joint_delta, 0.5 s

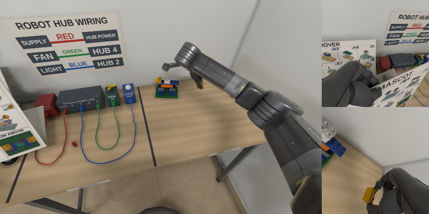R joints 72 28 -62 77 22 -104 47, 604 -285 142, -18 -40 -90, 91 -41 0, 16, tips 15 25 124, 15 66 125, 6 46 63, -10 43 56, -22 42 51. L joints 106 72 -68 43 104 -102 6, 437 579 352, -13 -64 -76, -94 -16 29, 0, tips 15 -40 124, 21 -53 125, 3 -51 125, -13 -49 121, -28 -50 110. Torso joints 284. Base. Head -9 45. Camera 96 -10 573, 66 -11 -74, -16 -99 1

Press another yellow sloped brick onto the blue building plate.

R499503501499501504498485t503518495i502483495m500499501r500500500l500500500 L501500500507499500507500t504462478i498525486m502508495r502504498l500499500 B504488522 E500500
